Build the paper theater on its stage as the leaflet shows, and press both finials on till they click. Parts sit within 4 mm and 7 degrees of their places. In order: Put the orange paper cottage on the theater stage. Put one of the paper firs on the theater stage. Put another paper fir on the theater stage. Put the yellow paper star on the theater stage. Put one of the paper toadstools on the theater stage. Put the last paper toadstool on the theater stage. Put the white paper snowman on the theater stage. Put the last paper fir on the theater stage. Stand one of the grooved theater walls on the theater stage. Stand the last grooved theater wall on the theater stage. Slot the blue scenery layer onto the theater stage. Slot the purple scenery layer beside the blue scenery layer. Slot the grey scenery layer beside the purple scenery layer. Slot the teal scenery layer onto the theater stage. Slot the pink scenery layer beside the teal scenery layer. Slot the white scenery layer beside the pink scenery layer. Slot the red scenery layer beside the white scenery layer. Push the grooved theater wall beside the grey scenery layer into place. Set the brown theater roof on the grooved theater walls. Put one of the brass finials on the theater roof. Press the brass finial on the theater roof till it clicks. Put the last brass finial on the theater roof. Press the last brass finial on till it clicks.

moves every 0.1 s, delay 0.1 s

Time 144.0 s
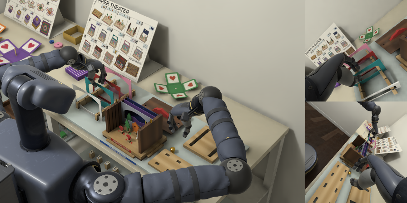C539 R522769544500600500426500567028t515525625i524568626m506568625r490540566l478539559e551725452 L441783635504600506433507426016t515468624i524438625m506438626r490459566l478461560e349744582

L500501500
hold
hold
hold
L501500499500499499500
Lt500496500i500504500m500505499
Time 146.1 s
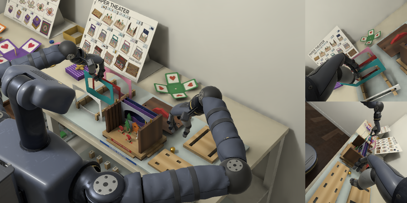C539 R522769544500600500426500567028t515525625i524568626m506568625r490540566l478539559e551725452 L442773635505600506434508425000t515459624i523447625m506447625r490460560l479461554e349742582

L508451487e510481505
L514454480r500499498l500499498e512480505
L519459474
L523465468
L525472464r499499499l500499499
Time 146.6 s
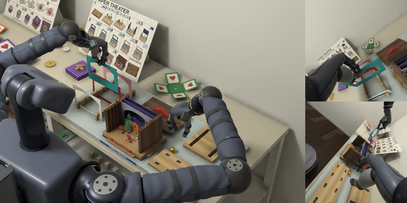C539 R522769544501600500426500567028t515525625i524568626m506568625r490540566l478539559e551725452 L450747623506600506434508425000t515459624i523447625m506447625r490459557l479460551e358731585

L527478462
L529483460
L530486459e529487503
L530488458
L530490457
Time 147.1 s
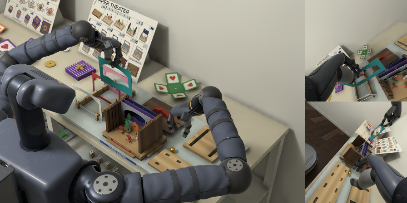C539 R522769544500600500426500567028t515525625i524568626m506568625r490540566l478539559e551725452 L466738601505600506434508425000t515459624i523447625m506447625r490458556l478459551e373725587

L530493458
L527497462
L522502469
L514511480
L507518489e505506500
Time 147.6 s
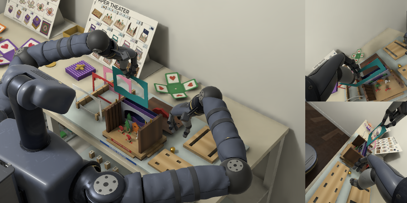C539 R522769544500600500426500567028t515525625i524568626m506568625r490540566l478539559e551725452 L478737583505600506434508425000t515459624i523447625m506447625r490458556l478459551e387722587

L502518496e498506501
L500513500
L500508500
L500504500
L500502500
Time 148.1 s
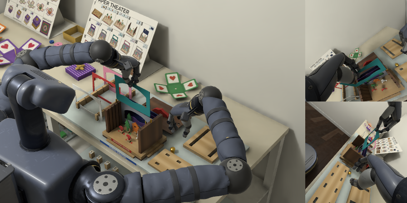C539 R522769544500600500426500567028t515525625i524568626m506568625r490540566l478539559e551725452 L479745582505600505434507425000t515459624i523447625m506447625r490458556l478459551e389725587

hold
Li499506498m500508496r500499500l500499500
hold
hold
L500502501
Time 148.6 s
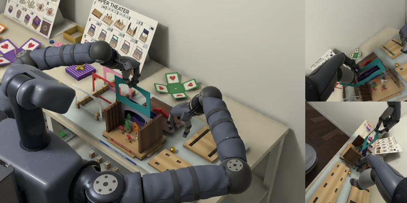C539 R522769544500600500426500567028t515525625i524568626m506568625r490540566l478539559e551725452 L479745582505600505434508425000t515459624i524447625m507447625r490457556l478458551e388725587

L500504503500501500500
L499507502
L499510501
L500512500
L500512499
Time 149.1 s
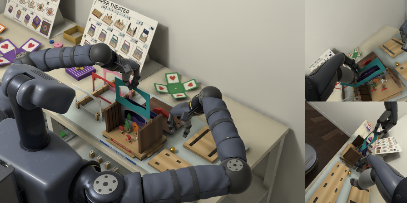C539 R522769544500600500426500567028t515525625i524568626m506568625r490540566l478539559e551725452 L479749583505600505433507426000t515459624i524447625m507447625r490457556l478458551e387727587

L500509498502500500500
L501506498
L501502498501500500500
hold
hold
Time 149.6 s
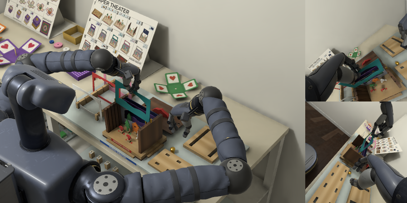C539 R522769544500600500426500567028t515525625i524568626m506568625r490540566l478539559e551725452 L480752582505600508433509426000t515459624i524447625m507448625r490457556l478458551e388729587

L499492500
L499484500
L500482500498502498500
L500486500496503496500
L499493501497502497500
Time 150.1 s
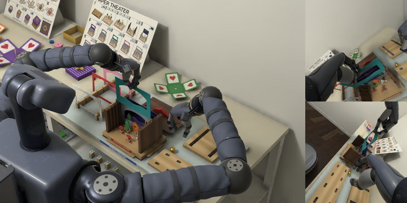C539 R522769544500600500426500567028t515525625i524568626m506568625r490540566l478539559e551725452 L480745582508600505432509427000t515459624i524447625m507447625r490457556l478458551e387727587

hold
hold
L500501500
hold
L500501500
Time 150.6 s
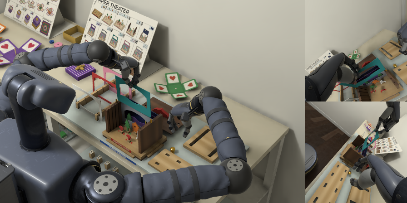C539 R522769544500600500426500567028t515525625i524568626m506568625r490540566l478539559e551725452 L480745582509600503431509428000t515459624i524447625m507447625r490457556l478458551e386728587

hold
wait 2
L499501500501500501500
L498503501
L499507500501500501500
L500511500
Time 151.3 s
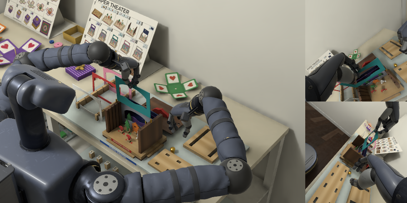C539 R522769544500600500426500567028t515525625i524568626m506568625r490540566l478539559e551725452 L479746582508600504431509428000t515459624i524447625m507447625r490457556l478458551e386728587

L500512500
L500511500
L501508499501500501500
L502505499501500502500
L502503499
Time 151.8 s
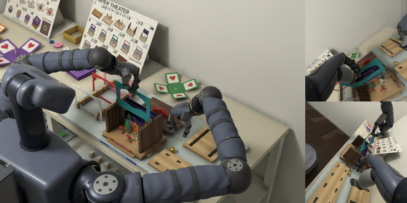C539 R522769544500600500426500567028t515525625i524568626m506568625r490540566l478539559e551725452 L479752582507600505431509428000t515459624i524447625m507447625r490457556l478458551e386731587

hold
hold
hold
L499503500
L499508500
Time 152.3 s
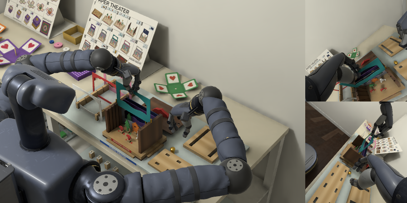C539 R522769544500600500426500567028t515525625i524568626m506568625r490540566l478539559e551725452 L480753582506600506431508428000t515459624i524447625m507447625r490457556l478458551e387731587

L500515500e498504500
L500521500
L499526500
L500528499
L500528499
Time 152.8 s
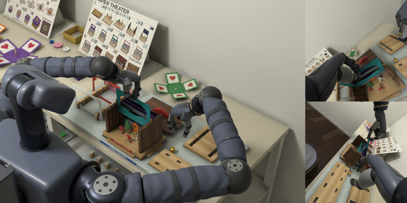C539 R522769544500600500426500567028t515525625i524568626m506568625r490540566l478539559e551725452 L480763582506600506431508428000t515459624i524447625m507447625r490457556l478458551e385737587

L500527499
L499523500501500499500
L499519500
L499513500
L500507500
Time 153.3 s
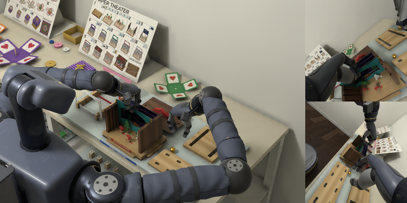C539 R522769544500600500426500567028t515525625i524568626m506568625r490540566l478539559e551725452 L480776582506600506431509428000t515459624i524447625m507447625r490457556l478458551e383743587

hold
hold
hold
L499500499t500493498i499503499m499504498
Lt499500500i500501500m500501500
Lt500502500i500499500m500499500
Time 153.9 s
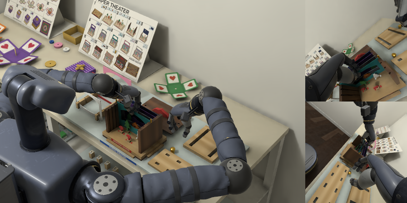C539 R522769544500600500426500567028t515525625i524568626m506568625r490540566l478539559e551725452 L480777582507600507431509428000t515460624i524446625m507447625r490457556l478458551e383744587

Lt500503500i500497500m500497500
L499500499
hold
hold
hold
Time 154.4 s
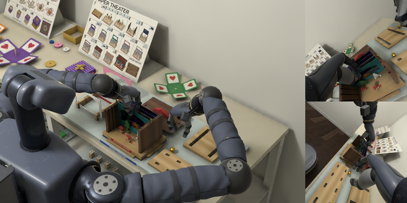C539 R522769544500600500426500567028t515525625i524568626m506568625r490540566l478539559e551725452 L479777582506600506431509428005t515463624i524443626m507444625r490457556l478458551e383744587

L500491500e501492501
L499482502e502487501
L497475511m500499500e496485502
L493473523t500503500i500496500m500496500r500500503l500500503
L489477537t500505500i500495500m500494500r500501504l501502505
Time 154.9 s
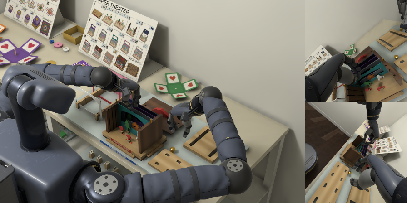C539 R522769544500600500426500567028t515525625i524568626m506568625r490540566l478539559e551725452 L478768587506600507431509428006t515463624i524442626m507442625r490457557l478458552e381738587

L487484547499499501500t500505500r500502507l501502506
L486490552l501501503
L485495552500499500500i500499500r500500503l500500502
L485498552r500500502l500500502
L485500552r500500502
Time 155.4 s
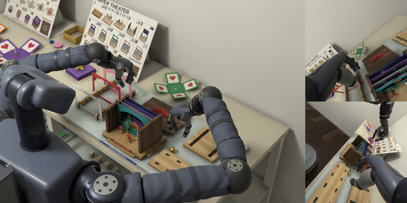C539 R522769544500600500426500567028t515525625i524568626m506568625r490540566l478539559e551725452 L471763611505600506432508427015t515468624i524438626m507438625r490459564l478460557e374736588

L485501553500499500500e492498499
L485502553r500501501l501501501
L485506552r500501501
L486512550501499499500
L487520546
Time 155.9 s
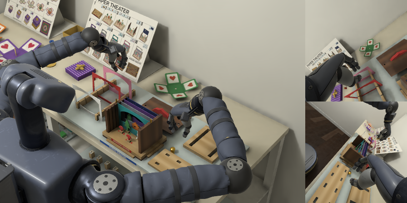C539 R522769544500600500426500567028t515525625i524568626m506568625r490540566l478539559e552725452 L463765640505600505433507426016t515468624i524438626m507438625r490460566l479461559e372736587

L489529539500499500500
L494535524
L498536511
L500528503
L499518500
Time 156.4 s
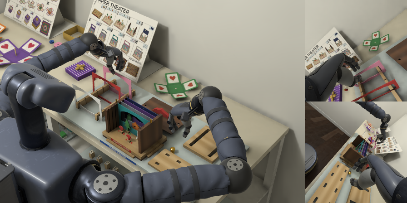C539 R522769544500600500426500567028t515525625i524568626m506568625r490540566l478539559e552725452 L459781654505600505434507426016t515468624i524438626m507438625r490460566l479461559e375742587

L500509499
L500503500
hold
hold
L501500500
L502500501501500500500t500497500i500505500m500504500
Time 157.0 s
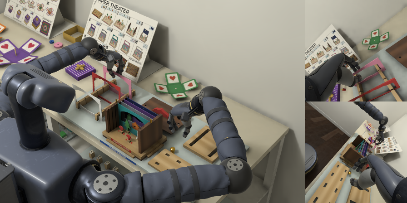C539 R522769544500600500426500567028t515525625i524568626m506568625r490540566l478539559e552725452 L459785654505600505434508426016t515468624i524438626m507438625r490460566l479461559e375744587

Lt500496500i500506500m500505500
L501500500t500496500i500506500m500505500
Lt500496500i500506500m500505500
Lt500496500i500506500m500505500
Lt500496500m500505500
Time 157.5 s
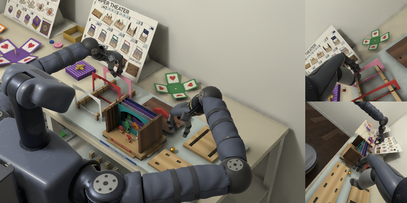C539 R522769544500600500426500567028t515525625i524568626m506568625r490540566l478539559e552725452 L459785655505600506434508426002t515463624i524446626m507445625r490460566l479461559e376745587

Lt500496500m500504500
Lt500497499i499504499m499501499
L500499500t501491497i498506498m499503498r500500498l500500498
L500498500t502486494i498509496m499506496r500500497
L500496500t502485494r500500497l501500497
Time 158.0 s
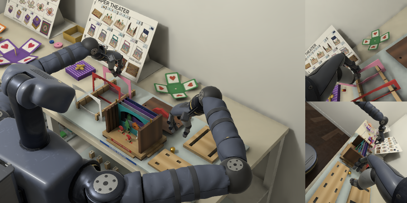C539 R522769544500600500426500567028t515525625i524568626m506568625r490540566l478539559e552725452 L459784655505600506434508426000t515461624i524449626m506448625r490460565l479461558e376744587

L500490500t501485494i498509496m500507497r500500497e500493502
L500482500r500500497l501499497e501489503
L500469499r500500497e500485502
L501458496r500500497l500500498
L502455487r500499497l500500498
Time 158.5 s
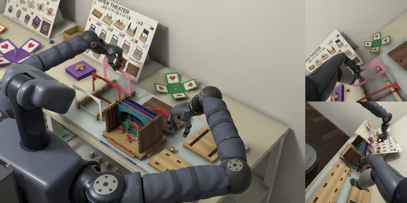C539 R522769544500600500426500567028t515525625i524568626m506568625r490540566l478539559e551725452 L459774655506600506434508426000t515461624i525449625m507448625r490460560l479460554e376740587

L505458476
L507464467
L509470460r500499498l500499499
L510475456
Re500500499 L510479454499500501500e498488500
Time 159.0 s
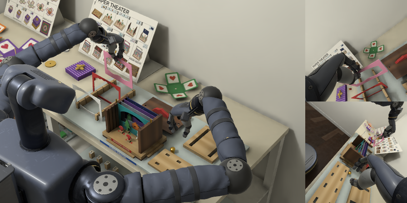C539 R522769544500600500426500567028t515525625i524568626m506568625r490540566l478539559e551725452 L463754638506600507434509426000t515461624i525449625m507448625r490459557l479460552e373732588

L511482453t502485495r499499499l500499499e501488500
L511484452e504491500
L511485452e507492500
L511485452e510491500
L512485451e511490500
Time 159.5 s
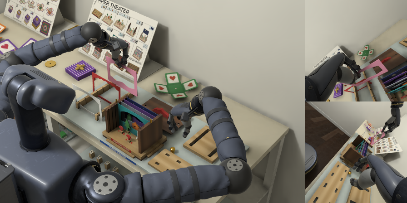C539 R522769544500600500426500567028t515525625i524568626m506568625r490540566l478539559e551725452 L469744610505600506434508425000t515461624i525449625m507448625r490458556l478458551e375726588

L511486451e515488499
L511488451
L511491452
L510496458
L508503466
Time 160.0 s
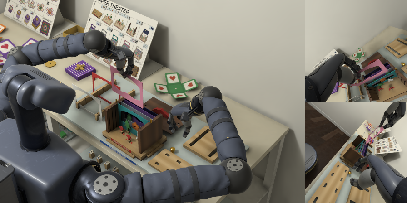C539 R522769544500600500426500567028t515525625i524568626m506568625r490540566l478539559e551725452 L475739584505600506434508426000t515461624i525449625m507448625r490458556l478458551e384721587

L504512480
L501520491
L500519498
L500514500
L500508500
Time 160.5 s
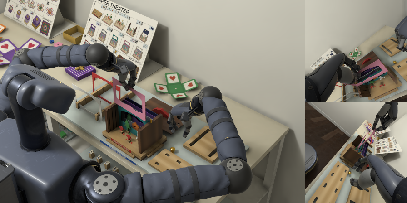C539 R522769544500600500426500567028t515525625i524568626m506568625r490540566l478539559e551725452 L477747579505600506434508425000t515461624i525449625m507448625r490458556l478458551e386725587

L500504500
L500501500
L500501500
hold
hold
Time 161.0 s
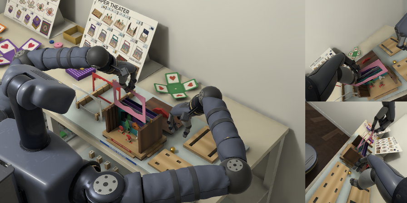C539 R522769544500600500426500567028t515525625i524568626m506568625r490540566l478539559e551725452 L477748579505600506434508426000t515461624i525449625m507448625r490458556l478458551e386726587

hold
L501502503501497500500
L501504505502494501500
L501508504502495501500e504497499
L501511501
L500509498502500500500
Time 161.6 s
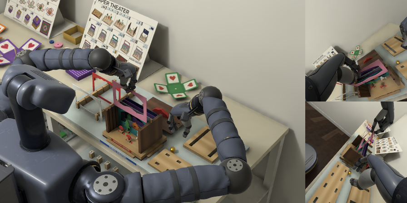C539 R522769544500600500426500567028t515525625i524568626m506568625r490540566l478539559e551725452 L477751580503600508438509422000t515461624i525449625m507448625r490458556l478458551e387725587

L499506497503500500500t503484494r500499500
hold
hold
L500500499
hold
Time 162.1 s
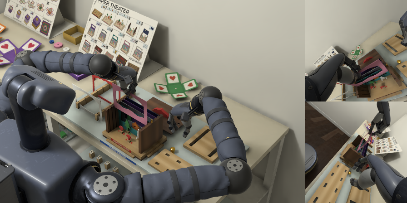C539 R522769544500600500426500567028t515525625i524568626m506568625r490540566l478539559e551725452 L477753579503599511438511422000t516461624i525449625m507448625r490457556l478458551e388726587

L500498500
L500493500
L500487500
L500487499
L500491498
hold
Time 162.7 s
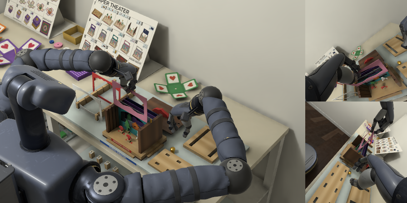C539 R522769544500600500426500567028t515525625i524568626m506568625r490540566l478539559e551725452 L477749579503599511438511422000t516461624i525449625m507448625r490457556l478458551e388724587

hold
hold
L500501500
hold
L500501499
hold
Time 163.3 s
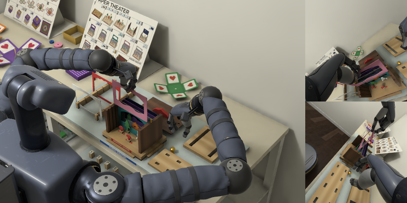C539 R522769544500600500426500567028t515525625i524568626m506568625r490540566l478539559e551725452 L477748579503599511438511422000t516461624i525449625m507448625r490457556l478458551e389724587

hold
hold
L499501500500501500500
L499502501
L499506501
L499510500
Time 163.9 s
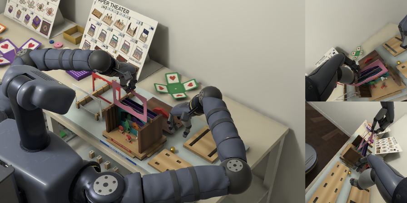C539 R522769544500600500426500567028t515525625i524568626m506568625r490540566l478539559e551725452 L477750579503599511438511423000t516461624i525449625m507448625r490457556l478458551e388725587

L500509499
L500505500
L500502500
hold
hold
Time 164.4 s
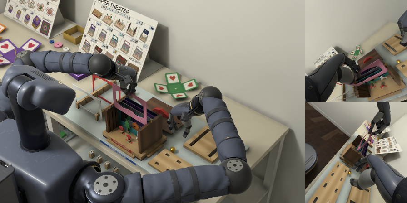C539 R522769544500600500426500567028t515525625i524568626m506568625r490540566l478539559e551725452 L477752579504599511438511423000t516461624i525449625m507448625r490457556l478458551e388726587

L500504500
L500508500
L499515500
L499522500
L500527500
L500529501500500499500e496513500
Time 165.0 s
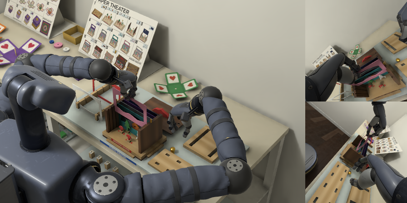C539 R522769544500600500426500567028t515525625i524568626m506568625r490540566l478539559e551725452 L477759579503599511438511423000t516461624i525449625m507448625r490457556l478458551e387730587

L500529501
L500527500
L500524499
L500519500
L499513500
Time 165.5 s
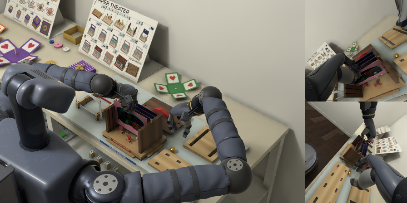C539 R522769544500600500426500567028t515525625i524568626m506568625r490540566l478539559e552725452 L477774579504599511438511423000t516461624i525449625m507448625r490457556l478458551e385737587

L499507500
L500503500
hold
hold
hold
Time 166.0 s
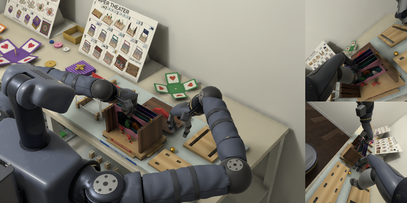C539 R522769544500600500426500567028t515525625i524568626m506568625r490540566l478539559e551725452 L477778579504599511438511423000t516461624i525449625m507448625r490457556l478458551e385740587

L499500499t501492497i498504499m499504498
Lt500501500i500501500m500501500
Lt500502500i500499500m500499500
Lt500503500i500497500m500497500
Lt500503500i501493501m500496500
Li500496500
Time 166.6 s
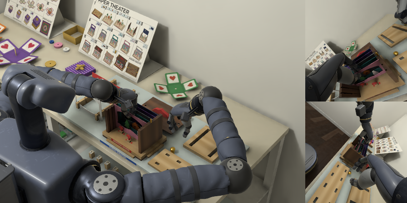C539 R522769544500600500426500567028t515525625i524568626m506568625r490540566l478539559e551725452 L477778579504599511438511423002t516463624i525447626m507446625r490457556l478458551e385740587

Lt500499500i500499499m500497500
L500500500
L500498500m501497500
L500491500
L498484502m500499500
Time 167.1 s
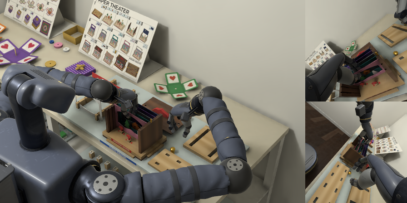C539 R522769544500600500426500567028t515525625i524568626m506568625r490540566l478539559e551725452 L477777579504599511438511423005t516463624i525444625m507443625r490457556l478458551e385739587

L489478510500501500500t500501500i499498500m499499500r500501502l501502502
L478475520499501500500t500504500i499494500m499496500r500502506l501503503e472485502
L468478529499501500500t500505500i499494500r500501504l500502505e458487501
L462484534499501500500e451491498
L460488537499502500500r500500502l500500502
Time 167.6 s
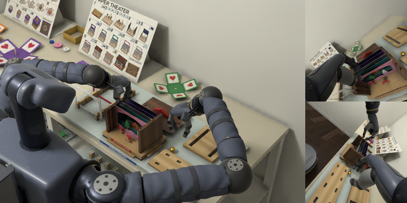C539 R522769544500600500426500567028t515525625i524568626m506568625r490540566l478539559e551725452 L466766589504599510437511423013t515467624i524439625m507439625r490459561l478461555e368733587

L460491537499502500500l501500502
L460494537498501500500r500500502
L459497537498501500500r500500502l501500502
L460503538r500500502
L461510537499501500500r500500502l500500502
